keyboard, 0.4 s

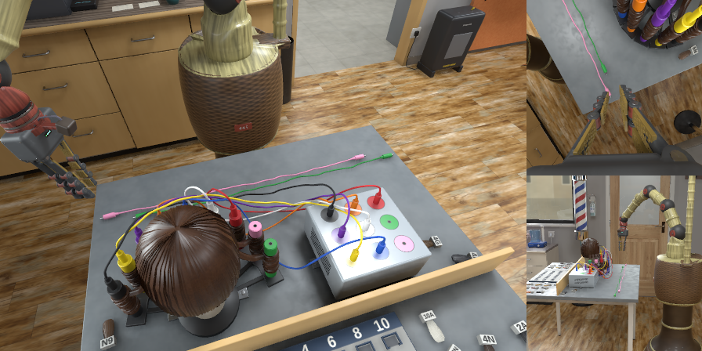R -407 507 445, 15 99 1, -10 3 -99, 22. Base. Camera 674, -2 74 68, 100 2 0

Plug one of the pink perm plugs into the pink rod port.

> a7 f56 w26 k1 q5 j7
